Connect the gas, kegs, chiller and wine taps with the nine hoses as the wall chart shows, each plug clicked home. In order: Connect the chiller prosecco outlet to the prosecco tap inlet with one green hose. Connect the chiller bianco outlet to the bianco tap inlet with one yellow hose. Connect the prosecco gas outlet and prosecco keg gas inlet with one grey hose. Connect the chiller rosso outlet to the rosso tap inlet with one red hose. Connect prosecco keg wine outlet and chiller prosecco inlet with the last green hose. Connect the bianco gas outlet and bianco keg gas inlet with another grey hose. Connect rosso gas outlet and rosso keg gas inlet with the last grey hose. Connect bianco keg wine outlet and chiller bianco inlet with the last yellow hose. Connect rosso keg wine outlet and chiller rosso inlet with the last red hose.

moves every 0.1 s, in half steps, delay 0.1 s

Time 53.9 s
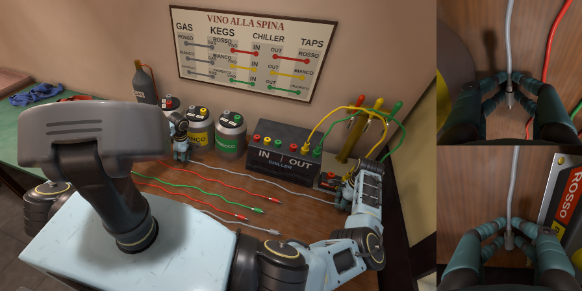C545 R623699364500600500527500596004t518489630i519509630m481514630r481486630e583640298 L459699426500600499469499405004t519510630i519490630m481488631r481514631e408643368

R489436476t500508497i500489495m500490496r500510496 L486438470
R487436468t500516493i500477488m500478489r500522489 L484436459
R490454472t500522488i500469480m500469482r500531482 L485454465e468492499
R492474483t500520489i500471482m500472484r500528484
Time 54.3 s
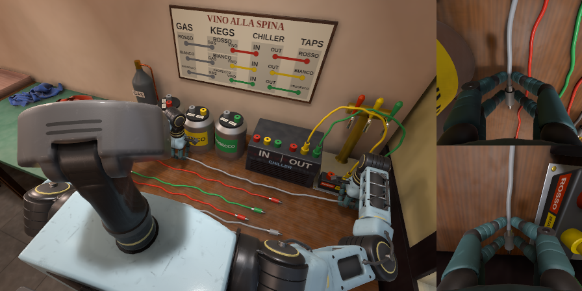C545 R622689360500600500527500596004t518490631i519509631m481513630r481486630e586638292 L457689421500600500469500405004t519510630i519490630m481488631r481514631e402642367

Rt500519491i500472484m500474486r500527486
Rt500518491i500474485m500475487r500525487
Rm500476487
Rt500517492i500475486m500477488r500524488
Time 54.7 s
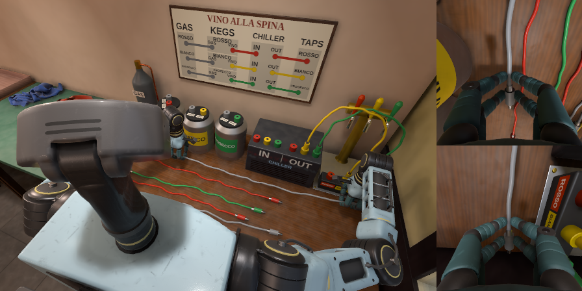C545 R622688360500600500527500596004t518490631i519509631m481513630r481486630e587638291 L457689420500600499469499405004t519510630i519490630m481488631r481514631e401642367

R494494497500502500500t500521489i500470481m500471483r500529483 L494496499t500480489i500530481m500534478r500465479
R486486502502504502500t500523487i500467477m500468480r500533480 L488488502501498496500t500478488i500532479m500536476r500464477
R471472508507506505500i500466476m500467479r500533479 L477476507501496490500r500463477
R449450515515512510500t500524486 L460456512503490482500m500537476
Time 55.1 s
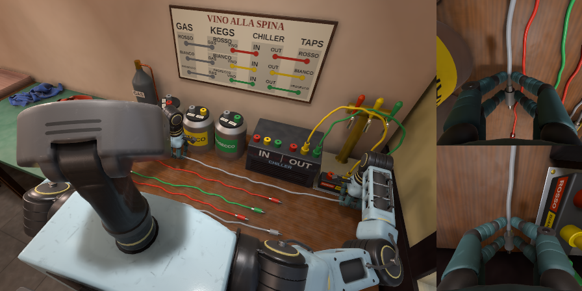C545 R620687361499600501529499596004t518490630i519509630m481513630r481487630e587638291 L455687420502600500470500405004t519510630i519490630m481488631r481514631e399641367

R426428522522518517500 L443438516502486476500
R405408529527522522500 L426420523503482468500
R390394534532526527500 L415408528503480464500
R383388537534526527500 L411402529504480460500
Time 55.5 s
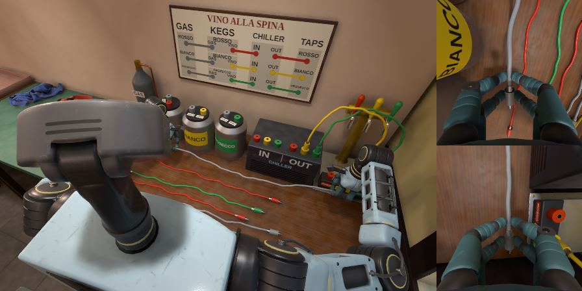C545 R606673366489598517541489591004t518490630i519509630m481513630r481487630e588638286 L445675424519598502479506402004t519510630i519490630m481488631r481514631e388639365

R379386537534528529500 L409400529504478460500
R379386537534528529500 L409400529504478460500
R379386537536528532500 L409400529504478460500
R379386537536528532500 L409402529506478460500
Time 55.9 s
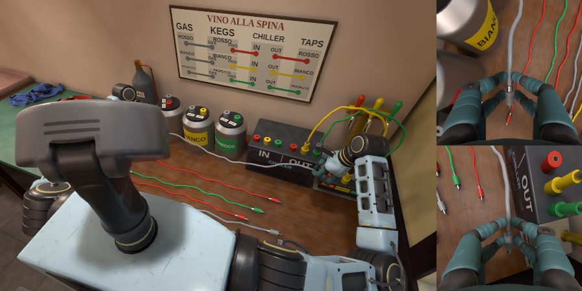C545 R586654373479590538557480579004t518490630i519509630m481513630r481487630e586641285 L431658430540591508494511401003t519510630i519490630m481488631r481514631e377636361

R377388539536526532500 L413402528506478460500
R375392540536526532500 L417408526506476460500
R371400542536528534500 L426414523506472458500
R366410545533528535500 L435422519508468459500
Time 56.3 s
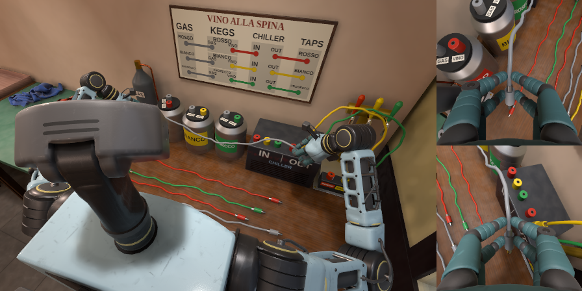C545 R565636380473576559573476565004t518490630i519509630m481513630r481487630e583645291 L417642435559579518511514402003t519510630i519490630m481488631r481514631e371632357

R360418546533528537500 L443430516508466457500e463500466
R356424548531526537500 L450436513510464457500
R351430549531526539500 L454440511511462455500
R351430549531526539500 L456442510511460455500
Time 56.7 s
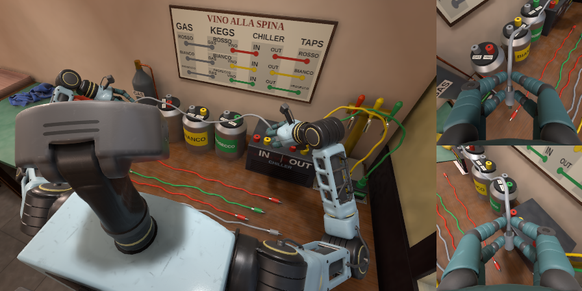C545 R542623389470559575586483548004t518490630i519509630m481513630r481487630e577649302 L408631438571561535535513407003t519510630i519490630m481488631r481514631e364633351

R349432549533526539500 L458444510511460455500
R351436549533528537500 L458448510511460455500
R356448548535530537500 L456460512511460453500
R367468549535532535500 L453484517513458455500
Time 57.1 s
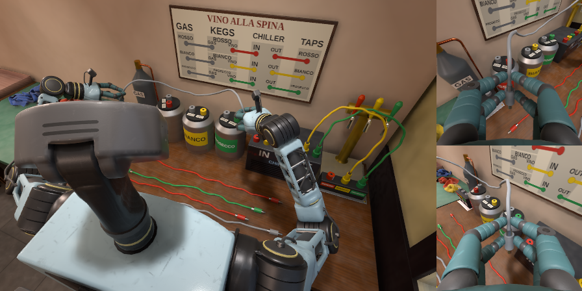C545 R517613399474539588595495531004t518490630i519509630m481513630r481487630e564652315 L401622441574539555558506419003t519510630i519490630m481488631r481514631e360638344

R387492552536532532500 L454514526516458458500
R420516563533528523500e422538511 L462540539515462466500
R456534576528522516500e443532500 L478554555514468476500
R496540596519514509500e469514502 L502554571508478485500
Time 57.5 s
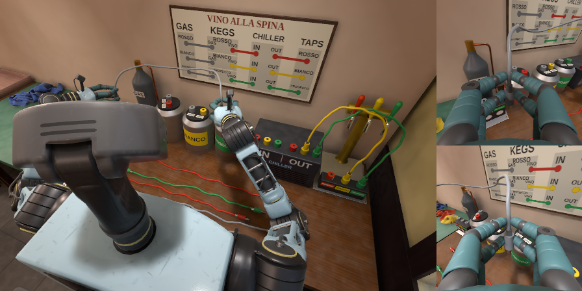C545 R502613410485519597599506514004t518490630i519509630m481513630r481487630e550658319 L393626448566519573575497434003t519510630i519490630m481488631r481514631e364648339

R524542611e486498510 L524548584505484493500
R541540617506502501500e497482520 L536542588502488498500
R544538614506500499500e501476522 L540544587504492501500
R538534601508500497500 L540548575506494499500
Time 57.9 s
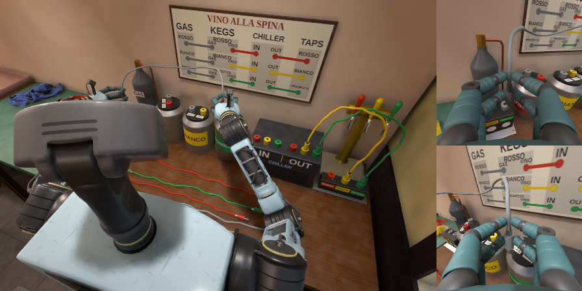C545 R507620429487515598599507512004t518490630i519509630m481513630r481487630e548656322 L397634463560515578580496440003t519510630i519490630m481488631r481514631e372650347

R526532585510498497500 L537554564508496499500
R514530567513498496500 L535562550510498497500
R505530551515500494500 L532566541515498496500
R500528540515500494500 L530566533515500496500
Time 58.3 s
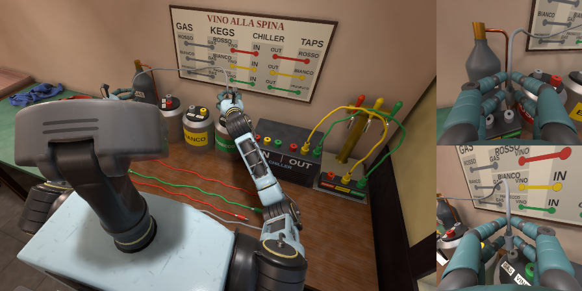C545 R510626442487509599599504513004t518490630i519509630m481513630r481487630e546654325 L402644473559509580580498441003t519510630i519490630m481488631r481514631e382651353

R497524532513500494500 L526556526513500496500
R499518522509500495500 L520542517508500497500
R500510512507500497500 L515528508506498499500
R501504504 L508512503
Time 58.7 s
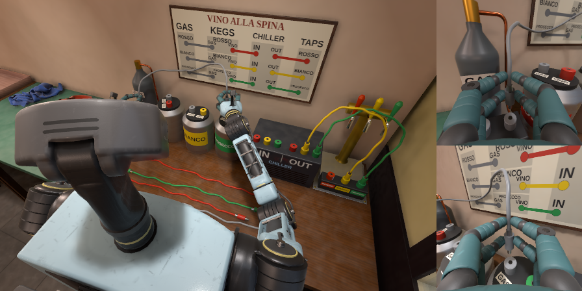C545 R509629447487503599599501513004t518490630i519509630m481513630r481487630e543655325 L405652477559502580580500441003t519510630i519490630m481488631r481514631e389652357

hold
hold
L503498496
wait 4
R505498497 L505494495
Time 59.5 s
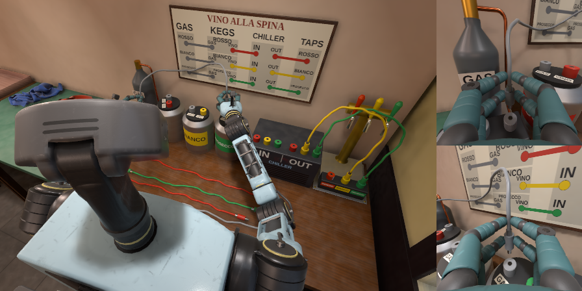C545 R509629447487502599599500513004t518490630i519509630m481513630r481487630e543655325 L406653477559502581581500441003t519510630i519490630m481488631r481514631e389652357

L505494493
R505498497
hold
R503498496
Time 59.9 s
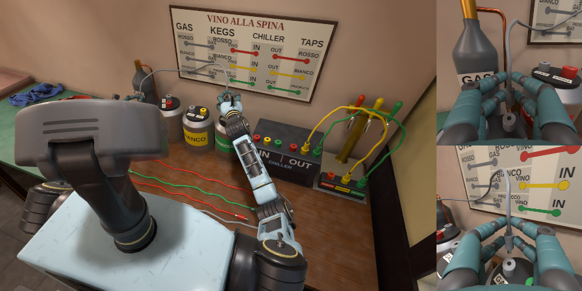C545 R510629447487502599599500513004t518490630i519509630m481513630r481487630e543655325 L406653477559502581581500441003t519510630i519490630m481488631r481514631e389653356

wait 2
R501504494 L501502496
R501510492 L501508496502500502500
R501518490 L499516494
R501524490 L499522494502500502500
R501528492 L499526494502500502500
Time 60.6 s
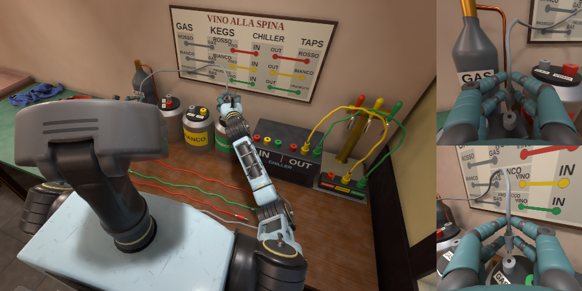C545 R510631446487502599599500513004t518490630i519509630m481513630r481487630e543656324 L406655476559502581581501441003t519510630i519490630m481488631r481514631e390653356

R501528494 L501526496
R501526496 L503526496
R500526498e497506495 L502524498
R502526500e496504497 L502524498
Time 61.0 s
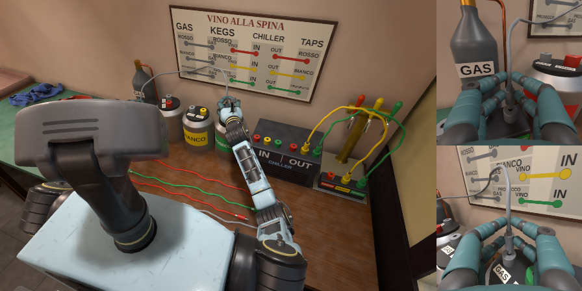C545 R510636446487502599599500513004t518490630i519509630m481513630r481487630e542658322 L406660476559502581581502441003t519510630i519490630m481488631r481514631e391653357

R502526502e494504499 L502524500
R501532504e492506499 L501530504
R501536508e490506499 L501534508
R501534508e492504497 L501534506498500502500
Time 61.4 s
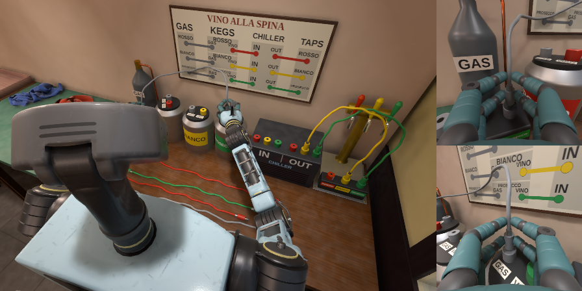C545 R510639446487501599599500513004t518490630i519509630m481513630r481487630e541659322 L406662476559501581581503441003t519510630i519490630m481488631r481514631e392651359

R503536510e494504497 L503534507
Re496506497 L503534508
R503532510 L503532508
R501518506 L501516506
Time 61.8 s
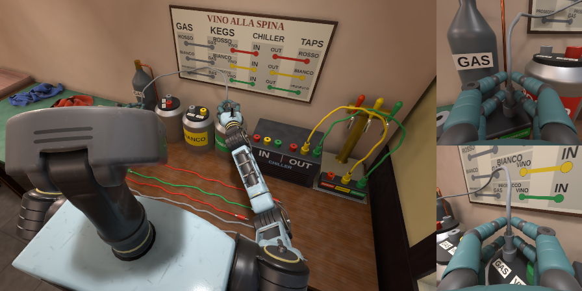C545 R510640446487500599599500513004t518490630i519509630m481513630r481487630e540659322 L406663476559500581581503441003t519510630i519490630m481488631r481514631e393650360

R502506502 L502506502
R502504500 L502504500
hold
R502506500
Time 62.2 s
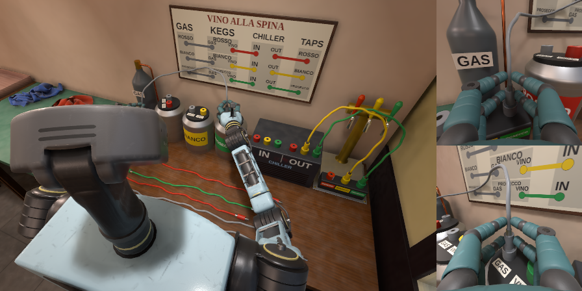C545 R510640446487501599599500513004t518490630i519509630m481513630r481487630e541659322 L406663476559502581581503441003t519510630i519490630m481488631r481514631e392652358

hold
hold
R502502500t500523487i500467477m500468480r500533480 L502502500t500479488m500536476r500464477
R502498500t500516491i500475485m500476487r500525487 L502498500t500486492i500523486m500527484r500472484
Rt500502498i500495496m500493497r500508497 Lt500500499i500505497m500508496r500490496
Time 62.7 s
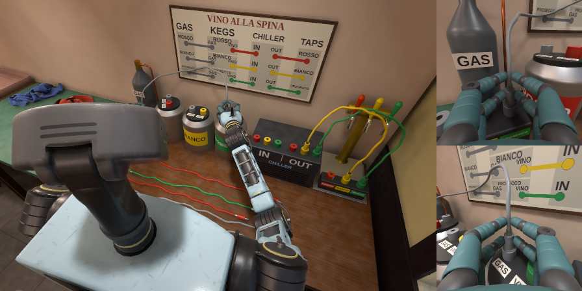C545 R510640446487502599599500513004t518490630i519509630m481513630r481487630e541659322 L406663476559502581581502441004t519510630i519490630m481488631r481514631e392652358

R503498496t500491501i500509501m500506501r500495501 L500498498t500510501i500491501m500493500r500504500
R502498486t500489501i500512501m500508501r500493501 L496496489t500511502i500488502m500491500r500506500
R504496470t500489501i500513501m500508501r500492501 L485494476t500512502i500487502m500490500r500506500
R500492443498500500500t500495501i500507501e523518469 L471490449502500498500t500505501i500493501m500494500r500505500
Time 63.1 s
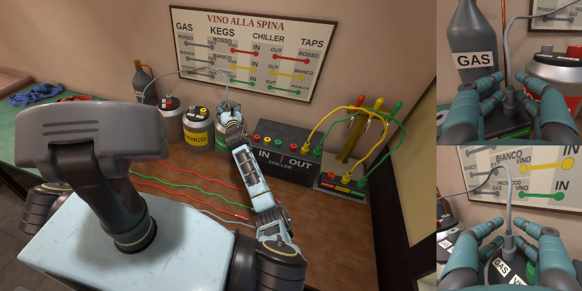C545 R510640445487503599599500513023t518480631i519518631m481519631r481481631e542660320 L405663475559503581581502441023t519520631i519481631m481481631r481519631e391654356

R494488418494500499500t500499500m500502500r500498500e530522458 L459484423504500499500t500501500i500498500m500498500r500502500
R482484400486500498500t500501500e530522458 L451478396507502497500
R475482393478500497500r500501500e525516465 L447474381508504497500t500499500r500499500
R472484403469498491500i500499500e524502485 L447476381506508503500t500499500
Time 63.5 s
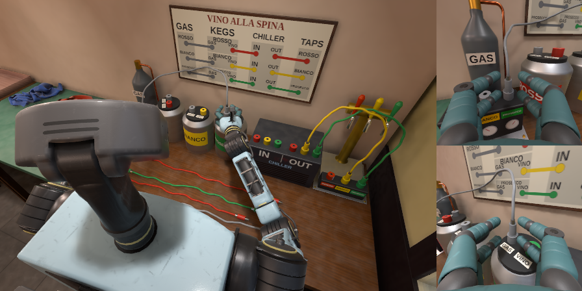C545 R508638430487509599599500513026t518479631i519521631m481521631r481479631e547664313 L397660461559500581581503441026t519521631i519479631m481479631r481522631e383663342

R473492419462496486500e525484508 L449482390500512512500
R482502445453490479500 L453492404492520525500
R493510465445486474500 L453502420484524538500
R501514480444482472500 L457508435481526544500
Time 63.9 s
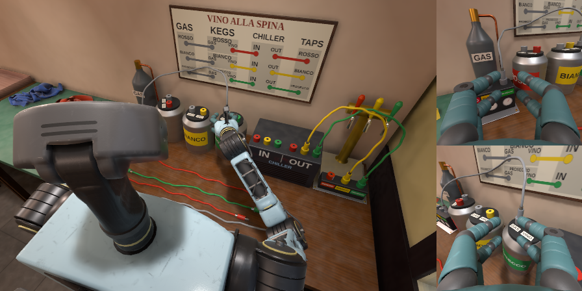C545 R504638420486534593598494517025t518479631i519520631m481521631r481479631e551660316 L389659444565510575574510434026t519521631i519479631m481479631r481521631e373663329

R504516488449484474500 L461510446479524543500
R503512492460486480500 L470508459485520534500
R503508494472490486500 L480504471488514525500e464462499
hold
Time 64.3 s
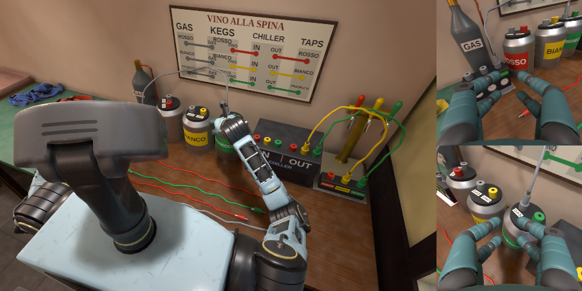C545 R505641418485558580595487528025t518479631i519520631m481521631r481479631e552652324 L383661436569531565563518425026t519521631i519479631m481479631r481521631e364656327

R503502496492498497500 L497500492497504508500
hold
hold
hold
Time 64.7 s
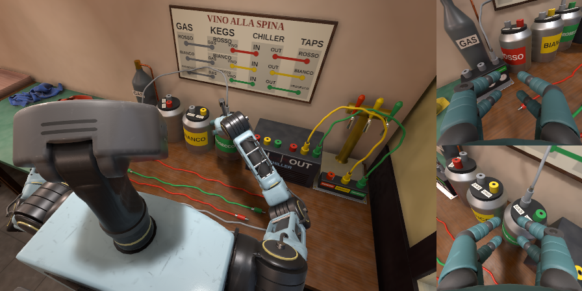C545 R505642418485561578595486529025t518479631i519520631m481521631r481479631e552651325 L382662436569534564561519423026t519521631i519479631m481479631r481521631e363654327

hold
hold
L500498498
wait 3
B499498495
B496493482
B491487465
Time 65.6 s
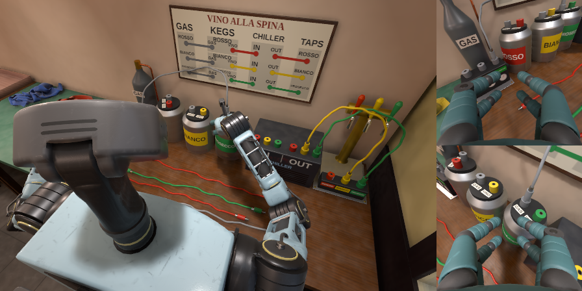C545 R506642417486561578595486528025t518479631i519520631m481521631r481479631e554651322 L384662436570534563560519423026t519521631i519479631m481479631r481521631e365654328

B487481450
L507494493 B485477440
L503496494500500500500 B484477438
L500500498 B485479443
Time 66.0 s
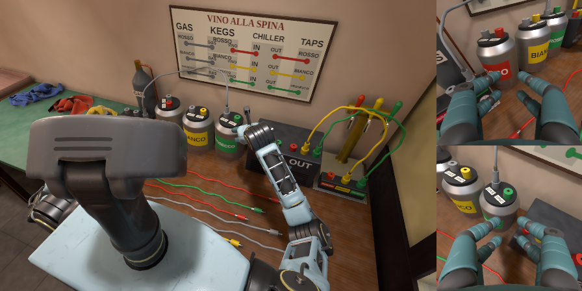C545 R535642400498561579598486513025t518479631i519520631m481521631r481479631e567651297 L417661438579534551548519414026t519521631i519479631m481479631r481521631e382654335

B489483454
B493489470
B497496488
hold
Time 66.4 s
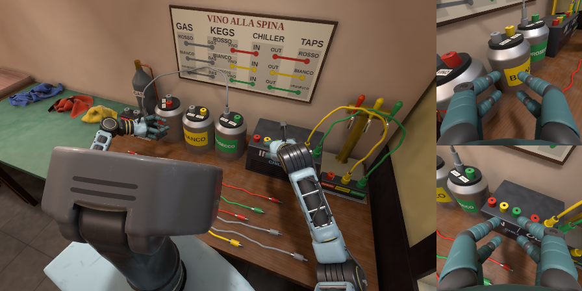C545 R555641385507561579599487501025t518479631i519520631m481521631r481479631e573651282 L443661437585534541537519409026t519521631i519479631m481479631r481521631e392654338

hold
hold
hold
hold
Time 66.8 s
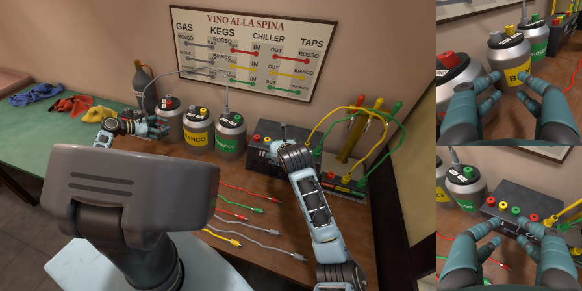C545 R554642386508561579599486501025t518479631i519520631m481521631r481479631e573651283 L441662438585534541537518409026t519521631i519479631m481479631r481521631e392654338

hold
hold
R500500498 L498500498
R501506494496494497500 L494502497499502506500
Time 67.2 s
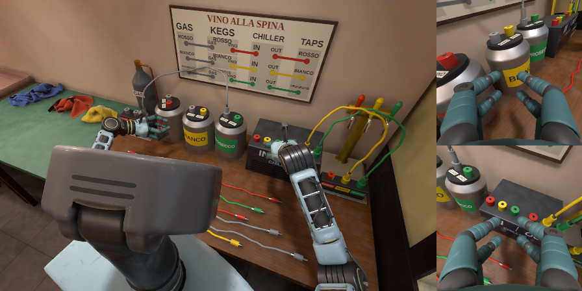C545 R554642386508561579599486501025t518479631i519520631m481521631r481479631e573651283 L441662437585534541537518409026t519521631i519479631m481479631r481521631e392654338

R501516490491488495500 L484506496498506514500
R502534486481476491500 L468516495498514530500
R500552484470464485500 L452526495496520544500
R501570480460454480500 L436536497494526556500
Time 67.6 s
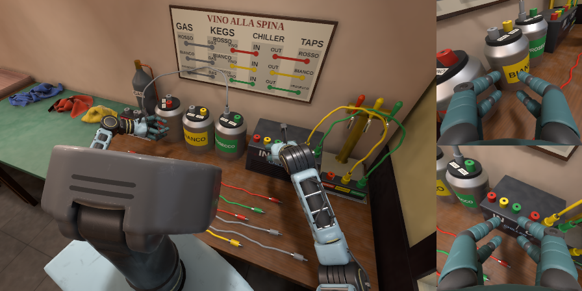C545 R554645384503566575598483511025t518479631i519520631m481521631r481479631e574650282 L438664437582543537531521407026t519521631i519479631m481479631r481521631e390649341

R502582476455446477500 L426542495490530565500
R500588474451440477500 L420546494490532571500
R500590474449438476500 L416546494489534575500
R498590473447438474500 L414546493491534575500
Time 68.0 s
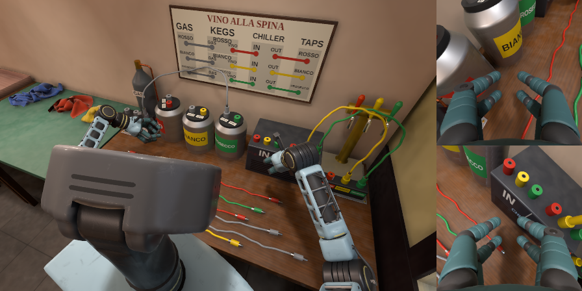C545 R554660381493583555586478545025t518479631i519520631m481521631r481479631e576646284 L426672436566572521505523403026t519521631i519479631m481479631r481521631e388637349

R498592473447438474500 L414546493491534575500
R498592473449438474500 L416548492491532575500
R498592473451440477500 L420550492491532574500
R498588475457446478500 L430550492492530566500
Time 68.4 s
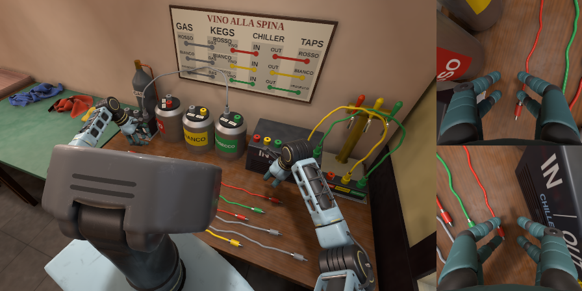C545 R553676376492597524561486578025t518479631i519520631m481521631r481479631e572642291 L411682435532594507478514404026t519521631i519479631m481479631r481521631e391632355

R499580480462456480500 L444550494494526554500
R498564486474470486500 L462544494494518540500
R499544490483480491500 L479534495496510526500
R499526492 L492520497
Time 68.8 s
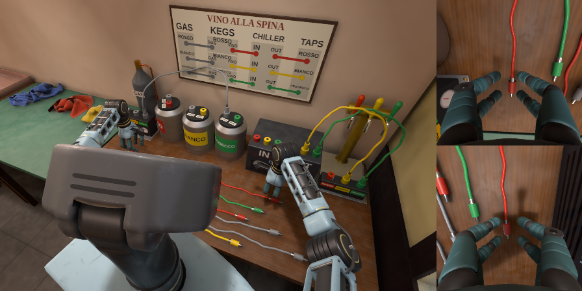C545 R553689373499600502539498592025t518479631i519520631m481521631r481479631e566640296 L400690435504600500462501407026t519521631i519479631m481479631r481521631e395632358

L499508496501502506500
hold
hold
hold
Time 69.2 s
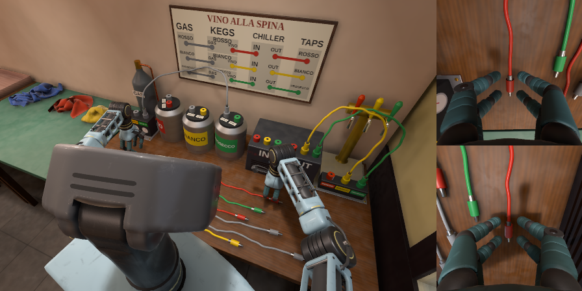C545 R553692372500600500536500593025t518479631i519520631m481521631r481479631e565640297 L400692435500600500461500408026t519521631i519479631m481479631r481521631e395633358

hold
hold
R500498498
R500500498
hold
hold
R500498498
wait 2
R501508496 L501506496500498500500
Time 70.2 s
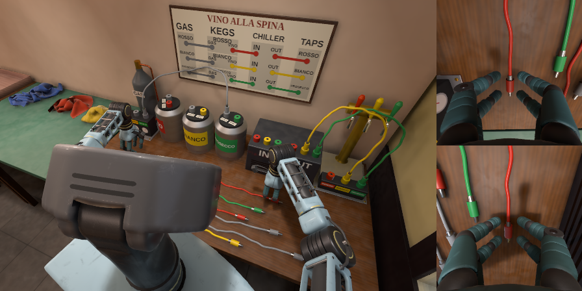C545 R553692373500600500536500593025t518479631i519520631m481521631r481479631e565640297 L400692435500600500461500408026t519521631i519479631m481479631r481521631e395633358

R501518496500498500500 L503516496500496500500
R501532496500496500500 L503530496500492500500
R501540496502494500500 L503540496500490500500
R501538494502494500500 L503540496500490498500
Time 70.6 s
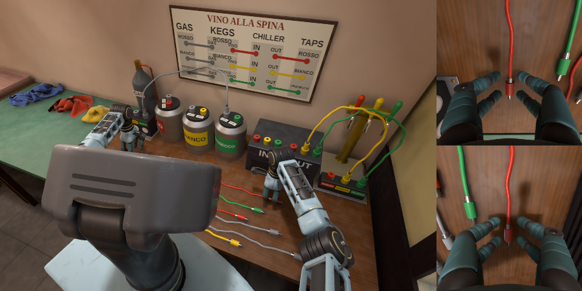C545 R553696373500600500534500594025t518479631i519520631m481521631r481479631e564641296 L400696435500600500464500407026t519521631i519479631m481479631r481521631e397634358

R501532494502494500500 L503532496502492500500
L503518496502494500500
R501508496
hold
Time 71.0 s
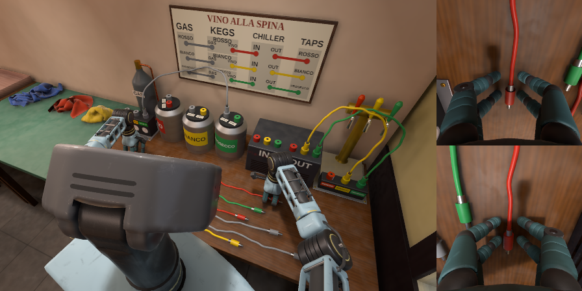C545 R553701372500600500532500595025t518479631i519520631m481521631r481479631e564643296 L400701435500600500468500405026t519521631i519479631m481479631r481521631e398636358

hold
R500500498500506500500t500506500i500494500m500495500r500505500 L501498496500504500500t500495500i500506500m500505500r500494500
R500498500498510500500t500510500m500490500 L501498496500510500500i500511500m500510500r500490500
Rt500505500i500494500m500490500r500505500 Lt500495500i500510500r500495500
Rt500505500i500494500m500495500r500505500 Lt500495500i500505500m500505500r500495500
